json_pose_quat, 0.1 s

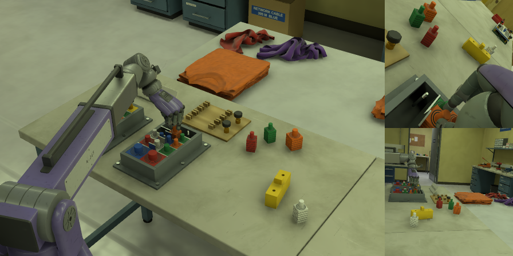R 588 366 100, 0 0 -100, 54 -84 0, 0, tips 15 38 122, 16 62 122, 7 33 71, -8 29 65, -17 31 57. Base. Camera -58 -935 1115, 39 72 -58, 87 -50 -3
{"arm": {"position": [0.588, 0.366, 0.100], "rotation": [0.001, 0.960, 0.280, 0.001], "gripper": 0.000, "thumb": [0.015, 0.038, 0.122], "index": [0.016, 0.062, 0.122], "middle": [0.007, 0.033, 0.071], "ring": [-0.008, 0.029, 0.065], "little": [-0.017, 0.031, 0.057]}, "base": [0.000, 0.000, 0.000]}

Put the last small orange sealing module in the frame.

{"arm": {"position": [0.588, 0.366, 0.095], "thumb": [0.016, 0.046, 0.119], "index": [0.017, 0.054, 0.120], "middle": [0.007, 0.032, 0.071], "ring": [-0.009, 0.029, 0.063], "little": [-0.016, 0.030, 0.058]}}
